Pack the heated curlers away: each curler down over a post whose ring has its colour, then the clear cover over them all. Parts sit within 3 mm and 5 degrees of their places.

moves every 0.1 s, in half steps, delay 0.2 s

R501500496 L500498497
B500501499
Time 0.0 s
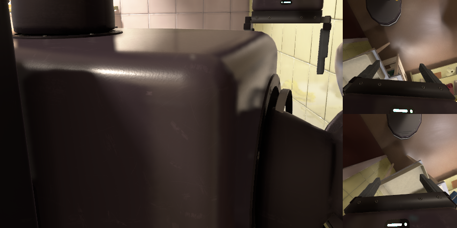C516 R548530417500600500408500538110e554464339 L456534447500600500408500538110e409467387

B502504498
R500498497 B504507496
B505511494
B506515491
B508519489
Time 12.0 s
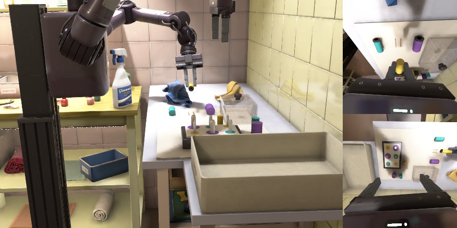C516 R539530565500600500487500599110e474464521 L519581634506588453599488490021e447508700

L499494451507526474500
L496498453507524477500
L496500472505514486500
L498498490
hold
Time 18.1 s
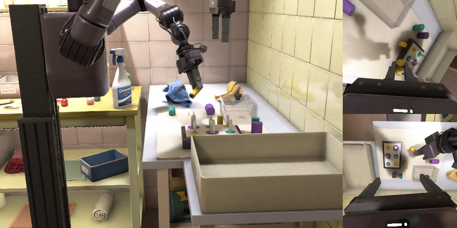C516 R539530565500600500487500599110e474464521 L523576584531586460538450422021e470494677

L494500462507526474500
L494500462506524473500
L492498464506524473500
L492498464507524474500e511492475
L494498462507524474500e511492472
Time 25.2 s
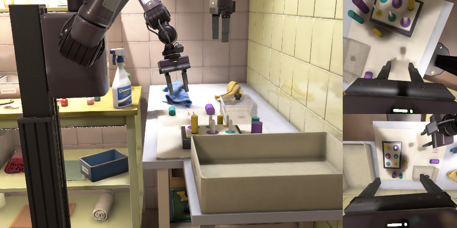C516 R539530565500600500487500599110e474464521 L506581597517597481404512474048e461475666

L480534582533512511500e526522501
L482540580533512511500e531524495
L483542576533512511500e538528491
L484540566533512511500e541524478
L487534547532512510500
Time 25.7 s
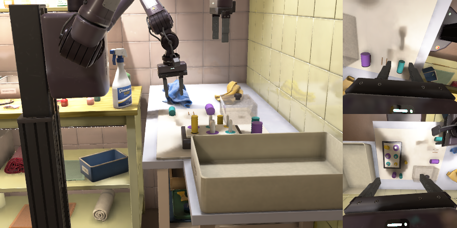C516 R539530565500600500487500599110e474464521 L501590620506599511401507488048e465479667

L492528530530510508500
L495518514524508506500
L496512504514506505500
L499506499506502503500
L497500500503500500500
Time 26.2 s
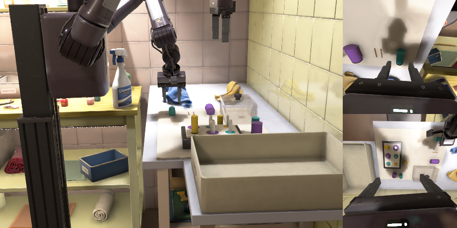C516 R539530564500600500487500599110e474464521 L499598630500593536400500499048e476483655

hold
hold
L497510497
L498524496
L500534497
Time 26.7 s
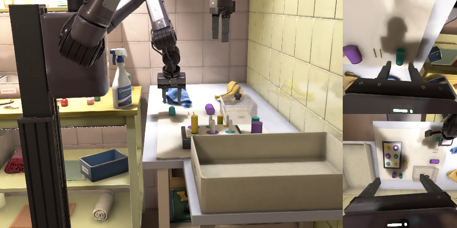C516 R539530565500600500487500599110e474464521 L499599630500593537400500499048e476483654

L499538499
L497534500
L497528500500500500472
L499516499
L499506499e507516507
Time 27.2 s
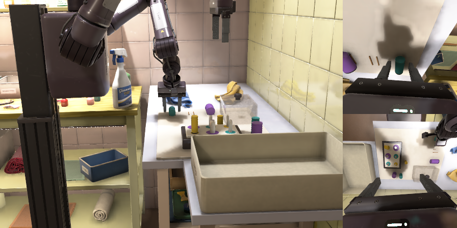C516 R539530565500600500487500599110e474464521 L499609630500593538400500499048e482490651

L499502501
L499500501
hold
hold
hold
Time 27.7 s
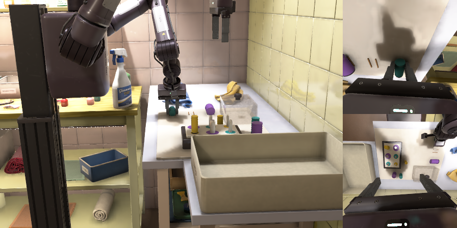C516 R539530564500600500487500599110e474464521 L499610630500593538400500499027e483492652

hold
L497484500
L497464500
L499438499499498499500
L499414499496498499500
L500400494487496496500
L501400490478494494500
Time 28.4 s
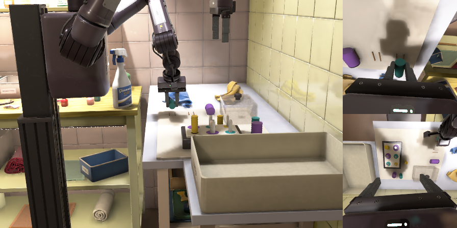C516 R539530564500600500487500599110e474464521 L499597629500593536400501499027e476484657

L510414477470492492500e431474565
L518432462465490491500
L524460446465492491500
L528486436465492491500
L529496432465490491500
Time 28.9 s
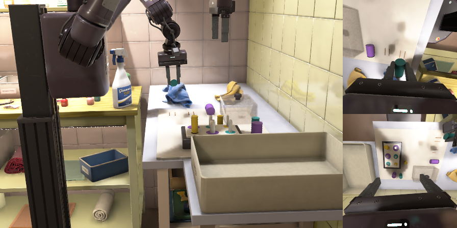C516 R539530565500600500487500599110e474464521 L503577621506599509401507490027e460479673

L529498432464490489500
L527500433464490489500
L527500433464490489500e510532519
L529498432464490489500
L529498432464492489500
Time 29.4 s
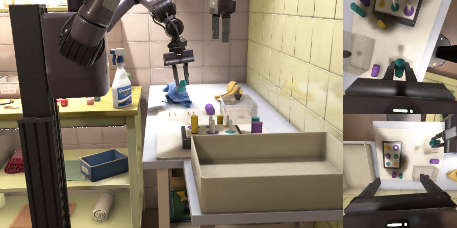C516 R539530565500600500487500599110e474464521 L510576604515597479403510479027e461486679

L529498432464492489500
L529500432464490489500
L529500432464490489500
L529498432464490489500e523540502
L529498432465490488500
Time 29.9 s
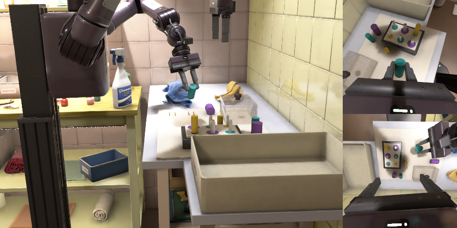C516 R539530565500600500487500599110e474464521 L520576584528581448407510466027e466499684

L527500430467492489500
L527500430464492489500
L527500433464490489500
L524500441464490489500
L520500448467492489500e526556483
